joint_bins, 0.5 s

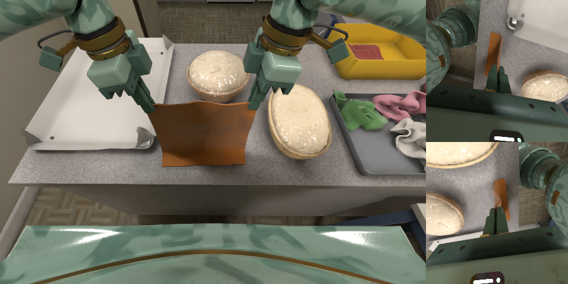R joints 94 34 -77 117 137 -115 30, 378 -84 213, -6 14 -99, -100 -4 5, 2. L joints 90 44 -72 122 139 -117 30, 370 134 213, -5 -18 -98, 100 3 -6, 3. Torso joints 379. Base. Head 0 60. Camera 119 0 498, 50 0 -87, 0 -100 0

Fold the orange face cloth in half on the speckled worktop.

106 118 128 92 104 129 97 0 105 119 129 95 100 130 97 0 128 128 128 128 128 128
